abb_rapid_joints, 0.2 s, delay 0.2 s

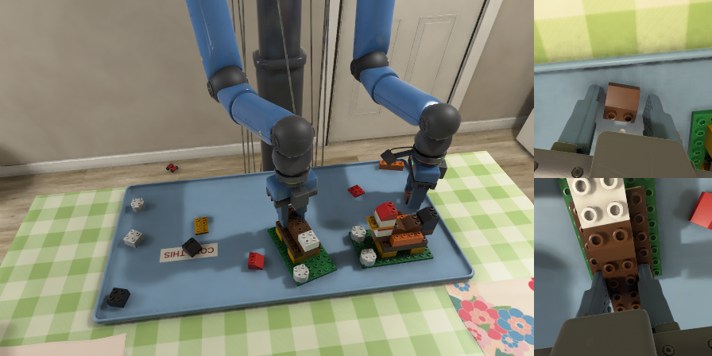R joints -21 15 90 0 -105 4, 481 -52 70, 1 0 -100, 30 -95 0, 31. L joints 8 0 101 0 -101 67, 417 264 24, 0 0 -100, 96 -27 0, 46. Torso joints 829. Base. Camera 975 -134 674, -72 5 -69, 10 99 -4
T_ROB_R: MoveAbsJ [-21.5,15.1,89.7,0.2,-105.1,4.2], vmax, fine, tool0;
T_ROB_R: g_MoveTo 31.3;
T_ROB_L: MoveAbsJ [7.7,-0.1,101.0,-0.2,-101.4,66.6], vmax, fine, tool0;
T_ROB_L: g_MoveTo 46.5;
Set_torso [828.8];
Set_base [0.0,0.0,0.0];

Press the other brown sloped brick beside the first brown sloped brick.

T_ROB_R: MoveAbsJ [-21.3,15.2,89.5,0.5,-105.2,4.2], vmax, fine, tool0;
T_ROB_R: g_MoveTo 42.4;
T_ROB_L: MoveAbsJ [8.0,-0.1,101.0,0.0,-101.5,66.3], vmax, fine, tool0;
T_ROB_L: g_MoveTo 0.0;
Set_base [-0.1,0.0,0.0];
